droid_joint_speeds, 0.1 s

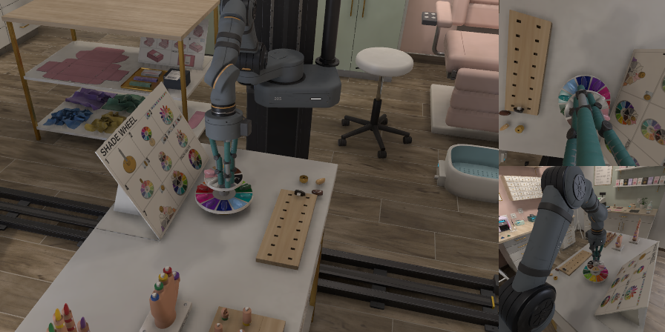R joints 52 -41 33 92 -9 53 -69, 594 -186 127, 17 3 -99, 66 -75 9, 18. Torso joints 703. Base. Camera 1769 -139 985, -82 1 -57, 1 100 1

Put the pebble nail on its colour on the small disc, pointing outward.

[0.02, 0.01, 0.01, -0.01, 0.01, 0.01, -0.04, 1.00, 0.000, 0.000, 0.000, 0.00]
